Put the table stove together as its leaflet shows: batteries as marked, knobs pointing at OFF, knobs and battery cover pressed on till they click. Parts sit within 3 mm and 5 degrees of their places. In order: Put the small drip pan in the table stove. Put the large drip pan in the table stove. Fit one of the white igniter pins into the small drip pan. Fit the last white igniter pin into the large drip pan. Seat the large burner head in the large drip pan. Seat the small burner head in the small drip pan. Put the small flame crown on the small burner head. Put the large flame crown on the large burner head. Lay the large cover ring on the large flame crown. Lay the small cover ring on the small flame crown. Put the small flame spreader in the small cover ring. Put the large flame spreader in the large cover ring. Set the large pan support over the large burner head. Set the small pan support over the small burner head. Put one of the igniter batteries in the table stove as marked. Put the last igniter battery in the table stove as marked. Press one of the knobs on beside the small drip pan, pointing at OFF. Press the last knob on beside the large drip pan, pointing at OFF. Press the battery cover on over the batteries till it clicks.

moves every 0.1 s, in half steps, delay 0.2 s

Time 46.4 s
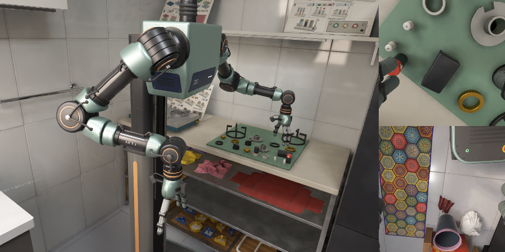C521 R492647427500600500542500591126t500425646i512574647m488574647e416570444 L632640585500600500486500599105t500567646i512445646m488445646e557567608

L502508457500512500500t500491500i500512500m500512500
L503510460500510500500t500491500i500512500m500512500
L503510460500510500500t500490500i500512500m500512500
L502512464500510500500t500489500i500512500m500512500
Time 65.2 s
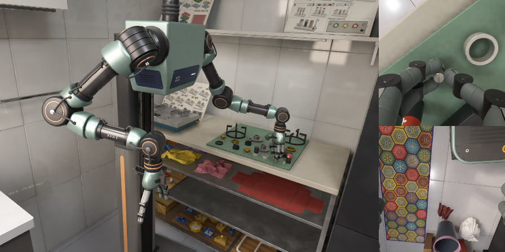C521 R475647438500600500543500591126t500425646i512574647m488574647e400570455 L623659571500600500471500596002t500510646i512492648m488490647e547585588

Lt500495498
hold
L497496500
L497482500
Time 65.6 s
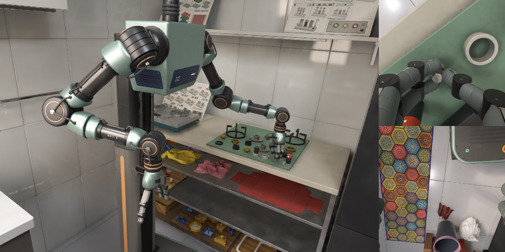C521 R475647438500600500543500591126t500425646i512574647m488574647e400570455 L623659571500600500471500596000t500508646i512491647m488491647e547585588

L497468500
L499452512
L504442528
L511444558
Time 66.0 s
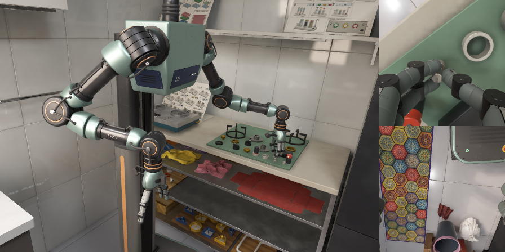C521 R475647438500600500543500591126t500425646i512574647m488574647e400570455 L623655571500600500471500596000t500508646i512491647m488491647e547584589

L515454581500498500500
L517464595
L519466602498496499500
L517468600
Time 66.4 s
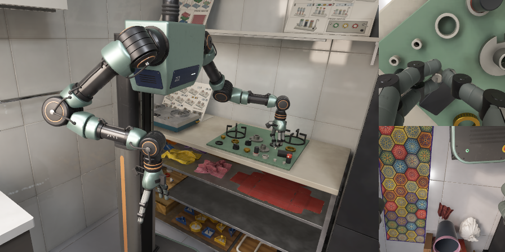C521 R475647438500600500543500591126t500425646i512574647m488574647e400570455 L625645584500600500470500595000t500508646i512491647m488491647e548579599

L519464602500498500500
L518468593500498500500
L515472584t500495498m500505498
L511478566501498498500
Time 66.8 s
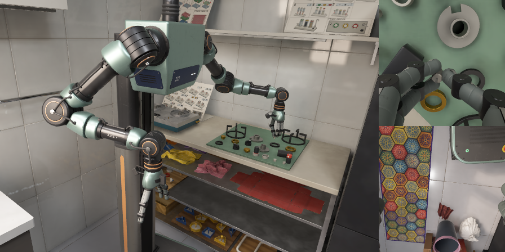C521 R475647438500600500543500591126t500425646i512574647m488574647e400570455 L630638605500600500468500595000t500508646i512491647m488491647e551569610

L508482543i500503499
L503490520
hold
hold
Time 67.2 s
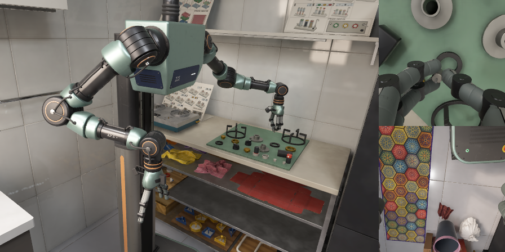C521 R475647438500600500543500591126t500425646i512574647m488574647e400570455 L632635617501600499467501594000t500508645i512491647m488491647e553563614

hold
hold
hold
L497498498
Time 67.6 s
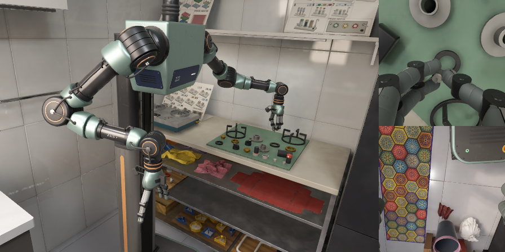C521 R475647438500600500543500591126t500425646i512574647m488574647e400570455 L632635617501600500467500594000t500508645i512491647m488491647e553563614

hold
hold
hold
L498498499 B500501502
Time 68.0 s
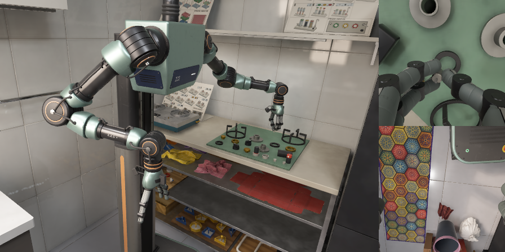C521 R475647438500600500543500591126t500425646i512574647m488574647e400570455 L632635617501600500467500594000t500508645i512491647m488491647e553563614

B498503509
L498498499 B496506519
B493510530
B491514539
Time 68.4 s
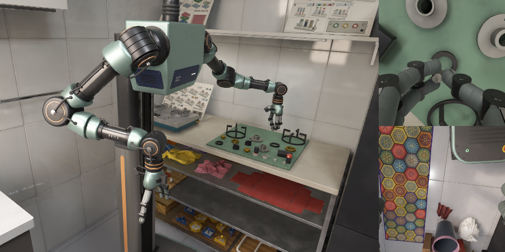C521 R476647438500600500541500591126t500425646i512574647m488574647e400570455 L630635620501600500466500594000t500508645i512491647m488491647e552563615

B489517549
B488519557
B486522567
B484524572
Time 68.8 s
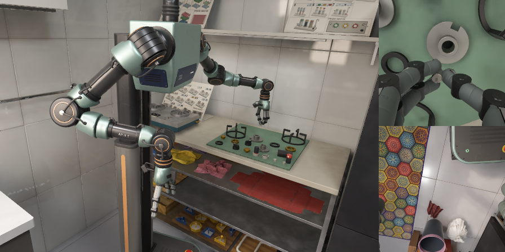C521 R484647447500600500530500595126t500425646i512574647m488574647e406570454 L616635646501600500455500589000t500508645i512491647m488491647e540563630

B482525577
B481526580
B481527583
L497496498500500500500 B481528584
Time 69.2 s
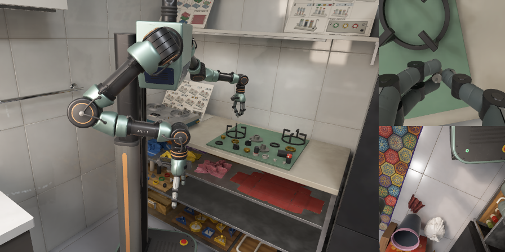C521 R496647463500600500509500600126t500425646i512574647m488574647e418570454 L583635685501600500437500578000t500508645i512491647m488491647e514563653

B481528585
B481528585
B481527583
B482526578
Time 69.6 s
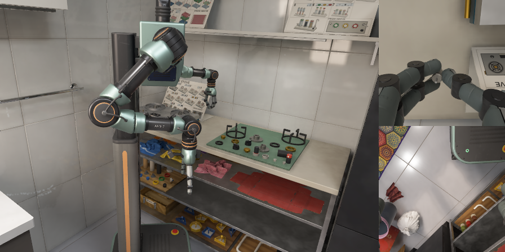C521 R505647485500600500485500599126t500425646i512574647m488574647e431570457 L537635721501600500420500560000t500508645i512491647m488491647e478563673

B484523571
B485522566
B487519558
B490516549
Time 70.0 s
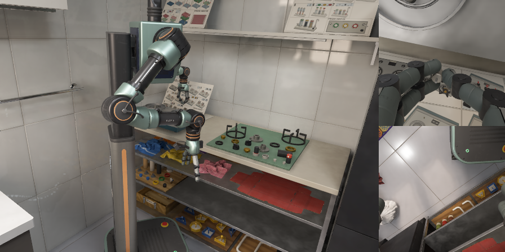C521 R508647506500600500464500593126t500425646i512574647m488574647e443570462 L487635743501600500409501542000t500508645i512491647m488491647e440563683

B492513541
B493511531
B495507521
hold
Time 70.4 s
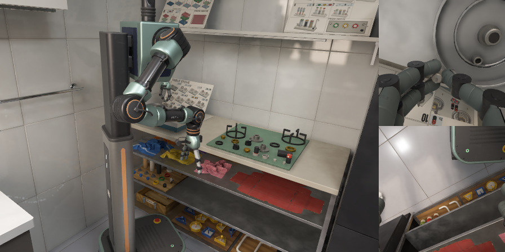C521 R509647518500600500452500588126t500425646i512574647m488574647e450570467 L456635751501600500404501529000t500508645i512491647m488491647e414563685

hold
hold
hold
hold
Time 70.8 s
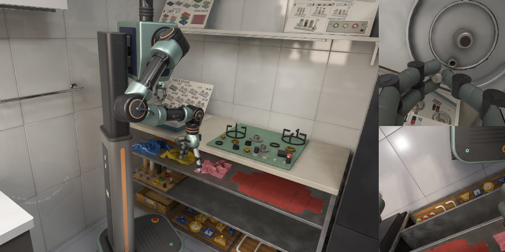C521 R508647521500600500449500586126t500425646i512574647m488574647e452570468 L449635752501600500404501527000t500508645i512491647m488491647e407563685

hold
hold
hold
hold
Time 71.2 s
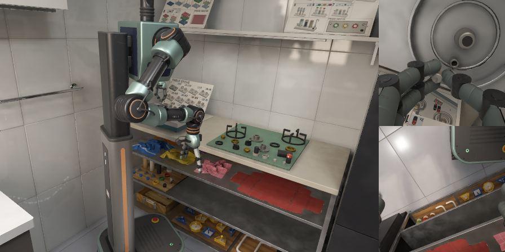C521 R508647521500600500450500586126t500425646i512574647m488574647e452570468 L450635752500600500404500527000t500508645i512491647m488491647e408563685

L494498508
L483498520
L479504524
L484508521500498500500
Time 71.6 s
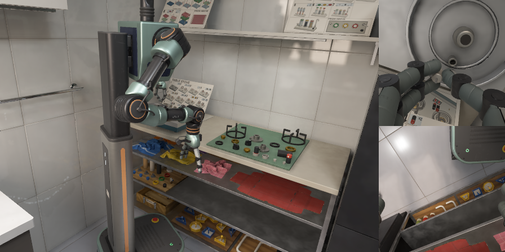C521 R508647521500600500450500586126t500425646i512574647m488574647e451570468 L449635753500600500404500527000t500508645i512491647m488491647e408563685

L492508511
hold
hold
hold
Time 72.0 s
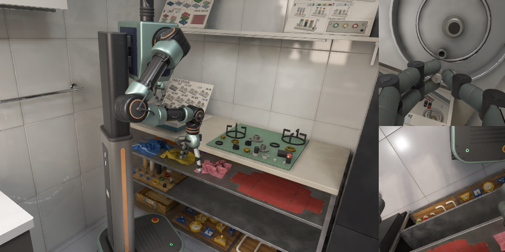C521 R508647521500600500450500586126t500425646i512574647m488574647e451570468 L446636757501600500403501526000t500508645i512491647m488491647e412562686

L494502488
L491508478
L493510480
L494508488
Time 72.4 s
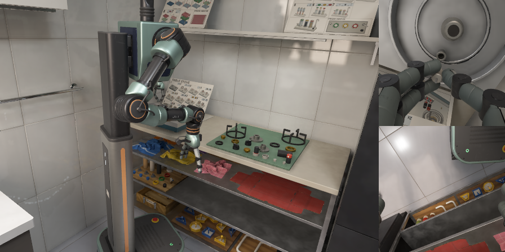C521 R508647521500600500450500586126t500425646i512574647m488574647e451570468 L446637755500600500403500526000t500508645i512491647m488491647e411562686

L499502494500500500500
L500500497
hold
hold
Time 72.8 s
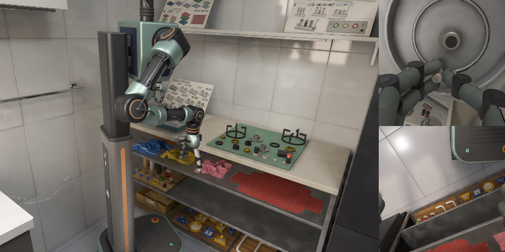C521 R508647521500600500450500586126t500425646i512574647m488574647e451570468 L445639753500600500403500526000t500508645i512491647m488491647e408563685

hold
L500500497
L501502498
L501506498
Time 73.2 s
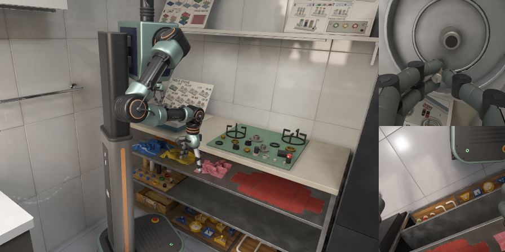C521 R508647521500600500450500586126t500425646i512574647m488574647e452570468 L445639754500600500403500526000t500508645i512491647m488491647e408563685

L501508498
L500510497
L500508497
L500508497
